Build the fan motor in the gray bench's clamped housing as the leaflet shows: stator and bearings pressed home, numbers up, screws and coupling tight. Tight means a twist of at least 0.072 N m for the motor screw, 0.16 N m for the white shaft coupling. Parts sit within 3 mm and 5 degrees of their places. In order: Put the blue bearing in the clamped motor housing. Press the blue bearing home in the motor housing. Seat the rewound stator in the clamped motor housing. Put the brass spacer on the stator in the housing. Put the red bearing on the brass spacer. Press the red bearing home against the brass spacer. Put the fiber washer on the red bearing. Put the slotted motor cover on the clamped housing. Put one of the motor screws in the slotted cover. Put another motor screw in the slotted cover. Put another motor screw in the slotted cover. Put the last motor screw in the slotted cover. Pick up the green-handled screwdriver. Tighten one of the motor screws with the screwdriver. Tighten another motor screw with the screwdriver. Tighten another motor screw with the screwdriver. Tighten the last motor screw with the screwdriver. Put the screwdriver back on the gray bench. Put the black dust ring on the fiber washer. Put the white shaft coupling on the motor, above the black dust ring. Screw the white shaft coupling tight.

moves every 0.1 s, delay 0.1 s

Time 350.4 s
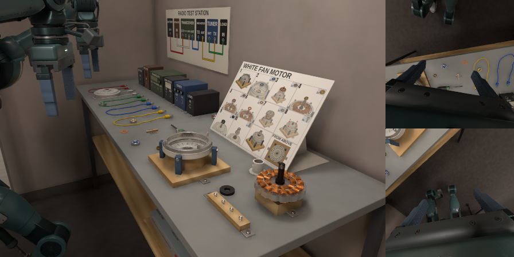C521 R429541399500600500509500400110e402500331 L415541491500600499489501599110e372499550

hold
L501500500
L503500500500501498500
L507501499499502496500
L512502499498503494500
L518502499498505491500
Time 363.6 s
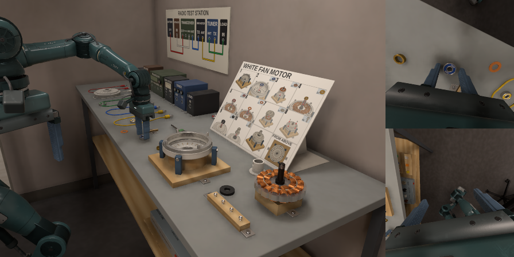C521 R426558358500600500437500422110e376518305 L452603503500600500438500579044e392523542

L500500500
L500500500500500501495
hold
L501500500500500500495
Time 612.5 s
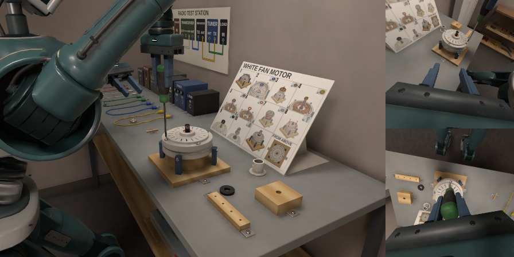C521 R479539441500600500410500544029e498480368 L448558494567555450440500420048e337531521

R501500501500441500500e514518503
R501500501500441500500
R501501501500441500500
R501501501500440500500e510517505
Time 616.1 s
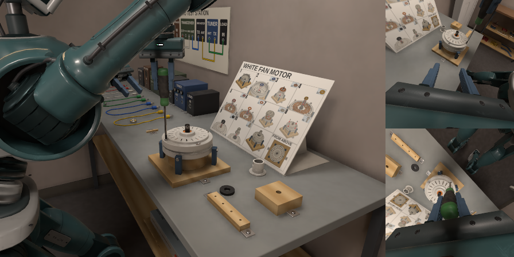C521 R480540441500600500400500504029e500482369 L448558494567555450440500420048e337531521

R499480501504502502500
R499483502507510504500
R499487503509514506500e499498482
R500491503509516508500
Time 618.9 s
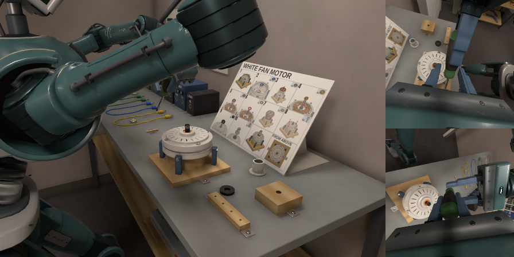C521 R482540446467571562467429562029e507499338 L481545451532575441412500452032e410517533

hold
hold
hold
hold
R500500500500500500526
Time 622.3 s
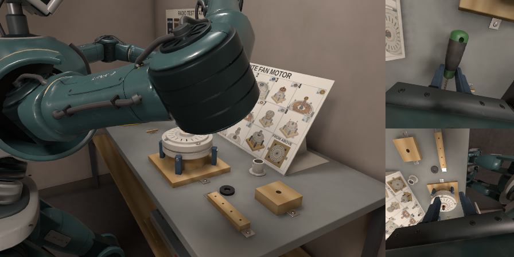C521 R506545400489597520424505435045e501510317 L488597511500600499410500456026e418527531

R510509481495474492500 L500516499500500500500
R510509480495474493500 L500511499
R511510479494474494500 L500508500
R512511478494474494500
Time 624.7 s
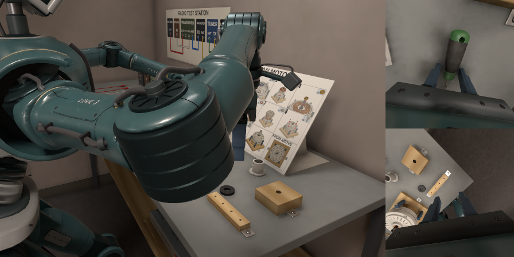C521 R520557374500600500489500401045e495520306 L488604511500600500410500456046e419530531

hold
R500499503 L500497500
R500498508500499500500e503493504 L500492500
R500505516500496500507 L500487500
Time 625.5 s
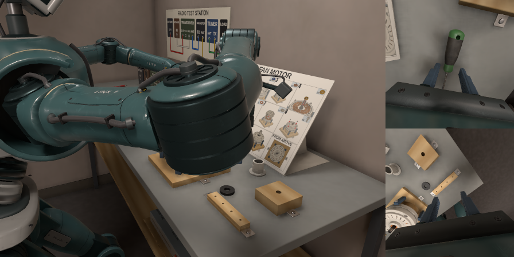C521 R521568388500600500504500400052e503518316 L486594511500600500410500456046e415526532

R500534533500485500500 L469469506
R501535534500485500500 L464468507e464484509
R501535535501485500500e517506533 L462468508
R501533533501487500500e515507533 L462468507
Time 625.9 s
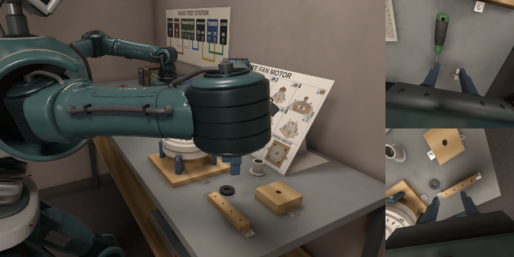C521 R521583403500600500526500403052e510521329 L471580514501600500410501456046e400520536

R500532531501489500500e513510532 L462468507
R500529524501491500500e509510525 L463468507
R500524515500494500500 L463467508
R500515507500497499500 L463468507
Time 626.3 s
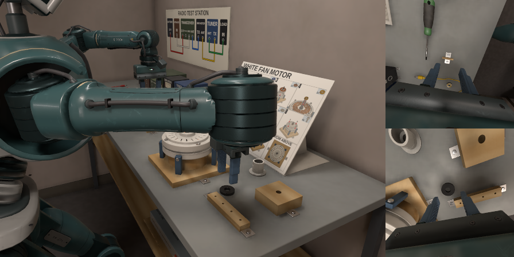C521 R521595413499600499539500408052e515525340 L455566517501600500410501456046e383518537

L464469507
R501501500 L470477506
L479491504
L489500502
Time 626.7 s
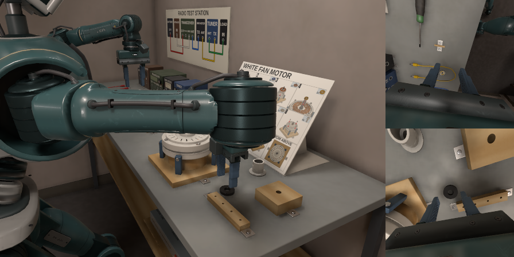C521 R521597414500600500540500408052e515526341 L442557519501600500410501456046e371520536

L496501501
hold
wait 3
R499500499
hold
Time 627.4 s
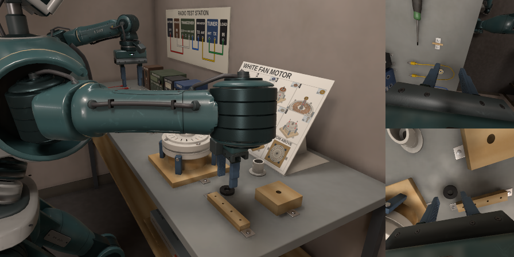C521 R521597414500600500540500408052e515526341 L441557519500600500410500456046e370520536

hold
hold
R501509500
R502518500500500501500
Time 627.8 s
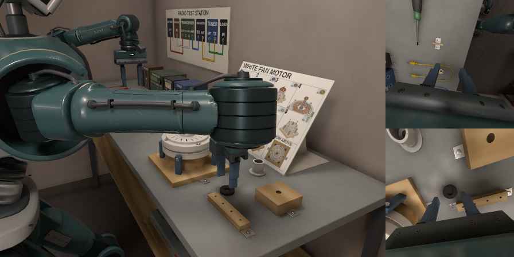C521 R521598413501600500540500408052e515526341 L441557519500600500410500456046e370520536

R502519499
R501514500
R500507500
hold
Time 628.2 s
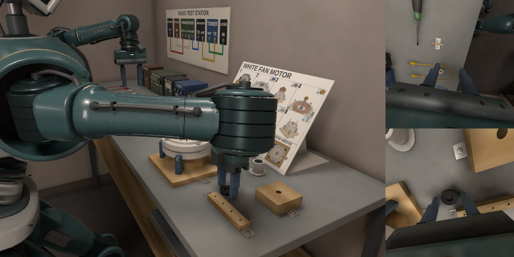C521 R522604413500600500540500408052e515529342 L441557519500600500410500456046e370520536

R500500500
R500500500501500500496
hold
R500500500500500500496
hold
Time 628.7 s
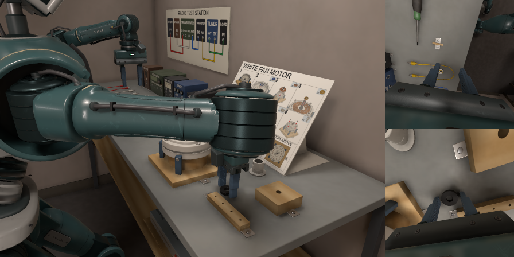C521 R522604413500600501540501408045e515529341 L441557519500600500410500456046e370520536

R500500500500500500496
hold
R500500500500500500496
hold
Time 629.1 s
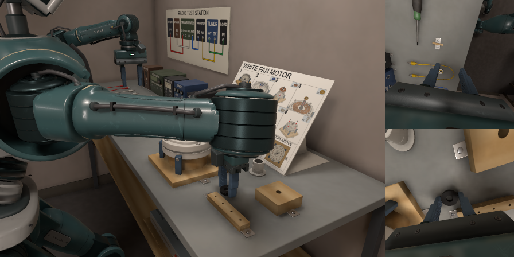C521 R522604413500600500540501408040e515529341 L441557519500600500410500456046e370520536

R500500500500500500496
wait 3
R500496500
R500490501
R498480504
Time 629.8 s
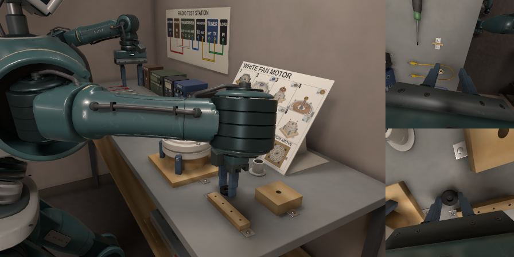C521 R522603413500600500540501408039e515528341 L441557519500600500410500456046e370520536

R496472507
R493464513
R490460518499500500500
R488458520e501477517
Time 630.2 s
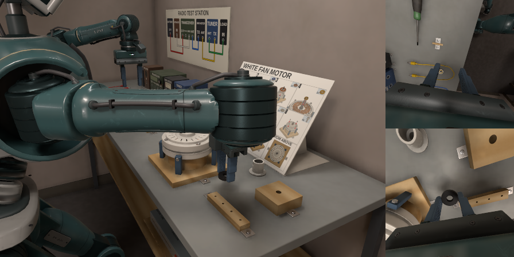C521 R519590418500600501539501408039e515523344 L441557519500600500410500456046e370520536

R487459521
R485462525
R483468530
R480476536
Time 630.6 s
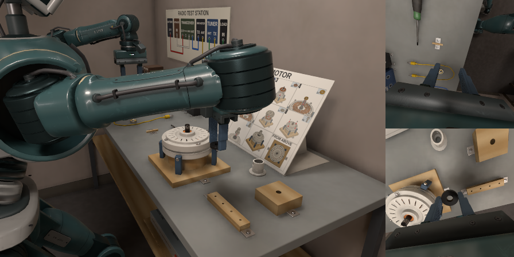C521 R513573428500600500540500408039e515514355 L441557519500600500410500456046e370520536

R478484539
R478490539
R480494536
R483497529e494494529
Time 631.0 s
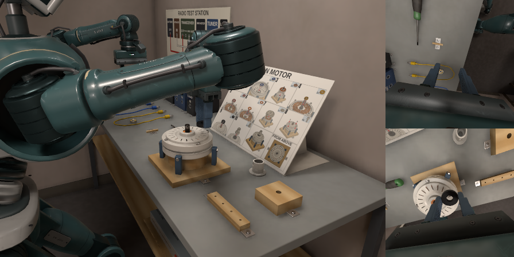C521 R504566444500600500540500408039e514511372 L441557519500600500410500456046e370520536

R488499520
R494500510
hold
hold
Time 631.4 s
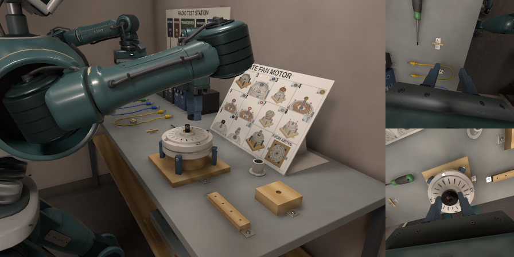C521 R500566452500600500540500408039e512510378 L441557519500600500410500456046e370520536

R501500500
hold
R499500499
R492502496
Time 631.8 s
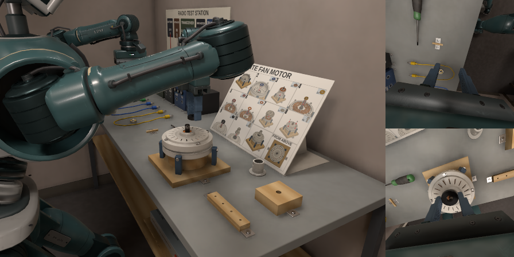C521 R500566452500600500540500408039e512510378 L441557519500600500410500456046e370520536

R486504494
R488506495
R493508497
R497508499
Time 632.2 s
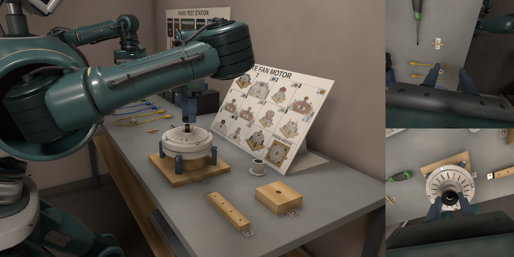C521 R495568450500600500540500408039e513510377 L441557519500600500410500456046e370520536

R499508499
R500510500
R500513500
R500511500
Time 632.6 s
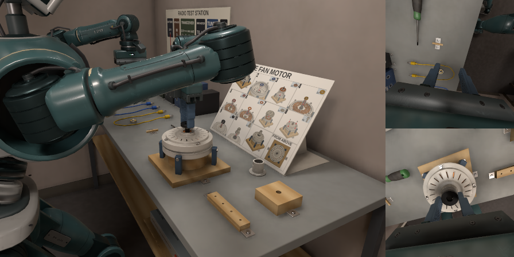C521 R495572449500600500540500408039e513513377 L441557519500600500410500456046e370520536

R500507500
R500503500
hold
hold
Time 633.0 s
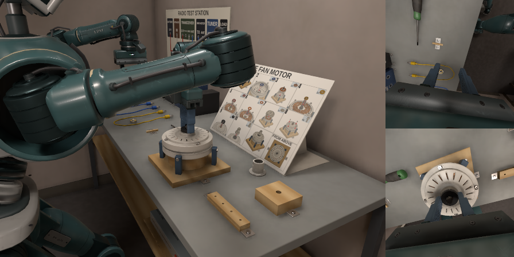C521 R495575449500600500540500408039e514513377 L441557519500600500410500456046e370520536

R500500500500500500512
hold
hold
hold
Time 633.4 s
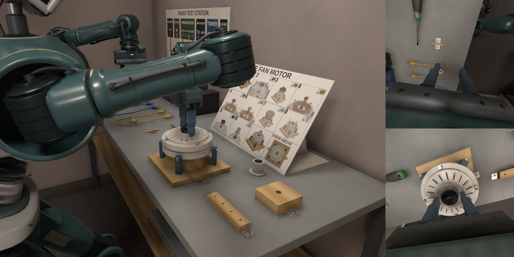C521 R495575449500600500540500408051e514513377 L441557519500600500410500456046e370520536

R500499500
R501493500
R502486500
R509481499
R518481497500501500496
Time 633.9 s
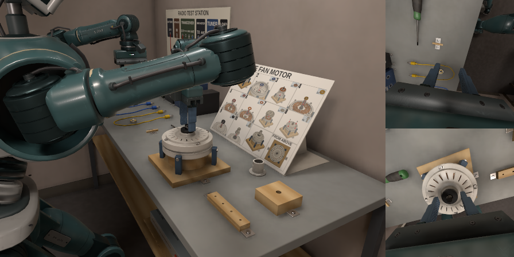C521 R496571449500600500540500408051e513511376 L441557519500600500410500456046e370520536

R532489494
R542499492500501500497
R547507491500502500500
R547511492500502499500e503507491
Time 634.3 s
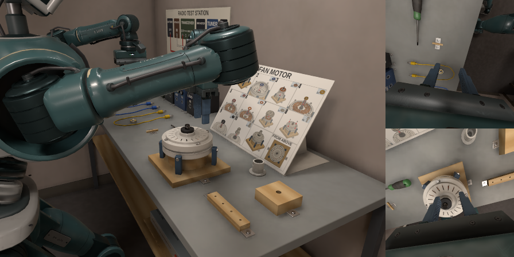C521 R510567447499600500538500408044e515513371 L441557519500600500410500456046e370520536

R545516492500502499500e503509495
R544520492500503500500e503512497
R542524492500503500500
R541526493500502499500
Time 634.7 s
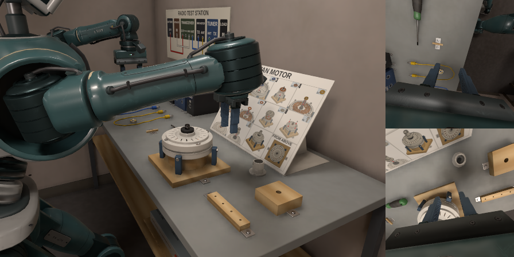C521 R530575443499600500534500406044e516518370 L441557519500600500410500456046e370520536

R538526494500502499500
R535525494
R524522496
R513518498
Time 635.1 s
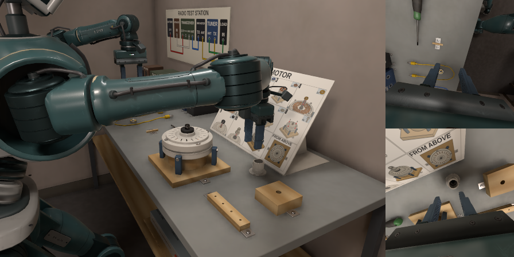C521 R545586440500600500532500405044e516524372 L441557519500600500410500456046e370520536

R505510500
hold
R500500500
R500500500500501500500
hold
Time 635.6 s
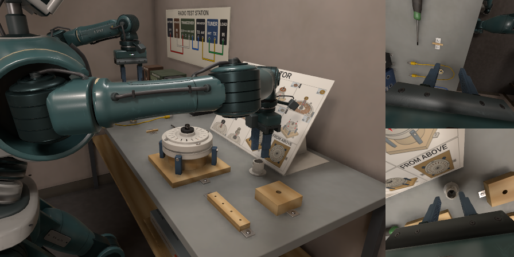C521 R547589440500600500532500405044e516526372 L441557519500600500410500456046e370520536

hold
R498508498
R497517496
R498521496
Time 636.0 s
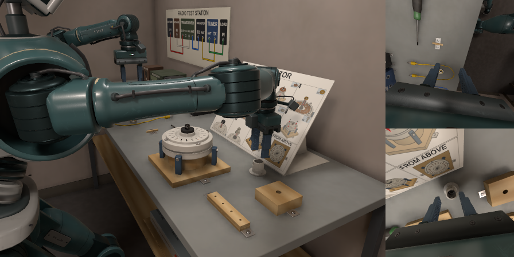C521 R547592439500600500532500405044e516527371 L441557519500600500410500456046e370520536

R499519498
R500516500
R500512500
hold
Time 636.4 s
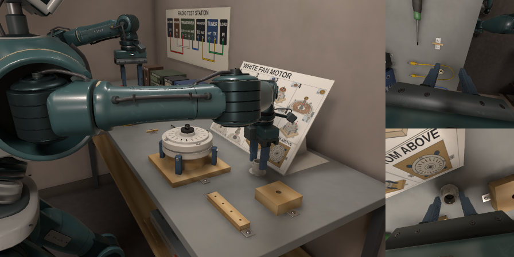C521 R547599438500600500532500405044e516531371 L441557519500600500410500456046e370520536

hold
R500500500500500500460
R500500500500500500460
R500500500500500500460
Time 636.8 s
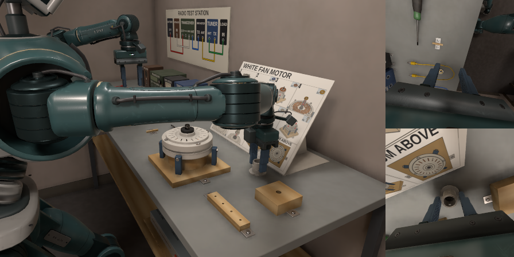C521 R547600438500600500532500405035e517531371 L441557519500600500410500456046e370520536

hold
hold
hold
R500496500
R499491501
